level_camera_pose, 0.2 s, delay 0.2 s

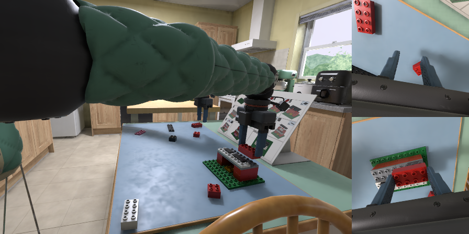R 235 203 493, -1 100 0, 31 1 -95, 63. L 153 221 927, 0 100 0, 46 0 -89, 42. Camera 309, 1 22 97, 100 -3 0
R559551373499600500531501405063 L538555482500600500546500411042

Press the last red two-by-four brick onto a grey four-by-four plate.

R560554373500600500532500405053 L536558505500600500550500413042
